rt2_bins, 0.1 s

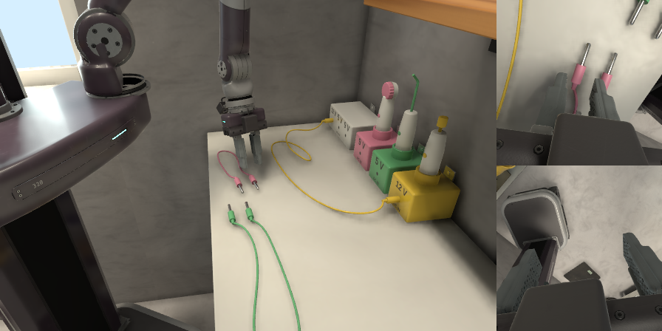R 262 -357 262, 0 0 -100, 0 -100 0, 94. L 303 307 56, 22 -20 -96, -67 -75 0, 28. Base. Camera 584 -338 477, -35 78 -52, 92 38 -4

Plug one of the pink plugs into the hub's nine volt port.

0 128 128 128 128 128 128 0 128 129 123 129 128 119 178 128 128 128
